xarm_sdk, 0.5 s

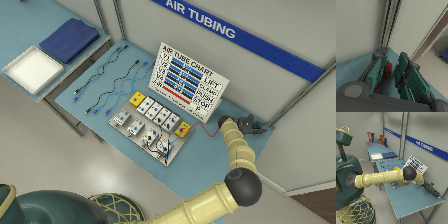R 864 -678 39, 38 -83 -41, -91 -41 0, 24. Base. Camera 255 -377 1191, 40 17 -90, 38 -93 0
arm.set_servo_cartesian([864.1, -677.6, 38.5, -179.5, -66.0, -66.0])
arm.set_gripper_position(181)
base.move(0.0, 0.0, 0.0)

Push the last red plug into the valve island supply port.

arm.set_servo_cartesian([863.7, -676.1, 28.4, -179.5, -66.1, -65.7])
arm.set_gripper_position(205)
base.move(0.0, 0.1, 0.0)
